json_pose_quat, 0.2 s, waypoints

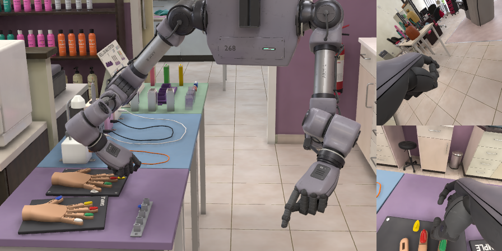R 255 -377 56, -47 -8 -88, 2 99 -11, 17, tips 15 24 109, 23 69 109, 5 43 74, -11 40 66, -27 37 60. L 597 211 125, 4 -12 -99, -91 42 -9, 0, tips 27 -83 88, 26 -110 121, 5 -41 64, -11 -37 59, -27 -37 55. Base. Camera 1831 288 739, -92 -26 -30, -27 96 -2
{"right": {"position": [0.255, -0.377, 0.056], "rotation": [0.239, -0.024, -0.969, 0.049], "gripper": 0.017, "thumb": [0.015, 0.024, 0.109], "index": [0.023, 0.069, 0.109], "middle": [0.005, 0.043, 0.074], "ring": [-0.011, 0.040, 0.066], "little": [-0.027, 0.037, 0.060]}, "left": {"position": [0.597, 0.211, 0.125], "rotation": [0.013, 0.537, -0.841, 0.061], "gripper": 0.000, "thumb": [0.027, -0.083, 0.088], "index": [0.026, -0.110, 0.121], "middle": [0.005, -0.041, 0.064], "ring": [-0.011, -0.037, 0.059], "little": [-0.027, -0.037, 0.055]}, "base": [0.000, 0.000, 0.000]}

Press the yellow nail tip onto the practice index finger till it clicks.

{"right": {"position": [0.216, -0.406, 0.033], "rotation": [0.257, 0.006, -0.965, 0.060], "index": [0.022, 0.069, 0.109], "middle": [0.005, 0.044, 0.074]}, "left": {"position": [0.598, 0.211, 0.125], "rotation": [0.012, 0.537, -0.841, 0.061], "index": [0.027, -0.111, 0.121], "middle": [0.005, -0.040, 0.064], "ring": [-0.011, -0.037, 0.060], "little": [-0.026, -0.036, 0.056]}, "base": [0.000, 0.001, 0.001]}
